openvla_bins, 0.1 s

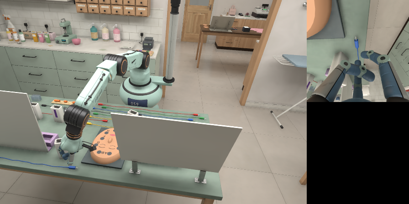R -374 254 851, -34 80 50, -60 23 -76, 25, tips 0 28 102, 15 8 146, -15 8 147. Base. Camera 755, 4 -84 -54

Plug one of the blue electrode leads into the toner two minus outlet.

128 129 129 123 140 133 46 128 128 128 128 128 128 128 128 128 128 128 128
